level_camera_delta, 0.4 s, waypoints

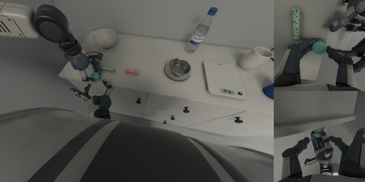R -195 379 233, -35 8 93, -94 0 -35, 54, tips 0 -37 145, 23 100 131, 0 34 146, -23 100 131. L -219 374 285, 7 100 0, -9 1 -100, 32, tips 0 25 144, 23 -16 146, 0 -24 145, -23 -77 145. Camera 405, 0 89 46, 100 0 0

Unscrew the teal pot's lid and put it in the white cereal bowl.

R490508527500500500498t500502500i500501499m500500500r500504497 L500500500500500500509t500505500i500495500m500495501r500500500
